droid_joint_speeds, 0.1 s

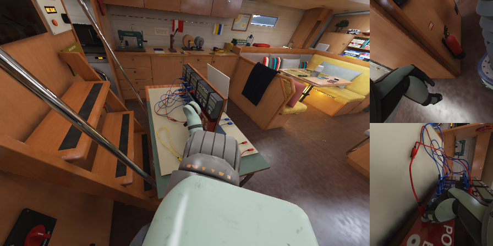R joints -1 19 65 110 18 -93 1, 137 -720 914, -48 -43 -77, 66 -75 1, 0, tips 13 35 104, 14 45 106, 5 37 62. L joints -27 31 -23 75 5 3 16, 130 339 538, 0 0 -100, -99 17 0, 13, tips 13 -21 105, 13 -57 105, 5 -37 62. Torso joints 280. Base. Head -72 40. Camera 61 -80 1416, 17 -73 -66, -95 -30 8

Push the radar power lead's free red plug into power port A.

[0.00, 0.00, 0.00, 0.01, 0.00, -0.01, 0.00, 0.86, -0.002, -0.038, -0.002, -0.001, 0.061, -0.003, 0.000, 0.000, 0.000, 0.00, 0.00, 0.00, -0.01, 0.00, 0.01, 0.00, 0.84, 0.000, 0.000, 0.000, 0.000, 0.000, 0.000, 0.000, 0.000, 0.000, 0.000, 0.000, 0.000, 0.00, 0.00, 0.00]
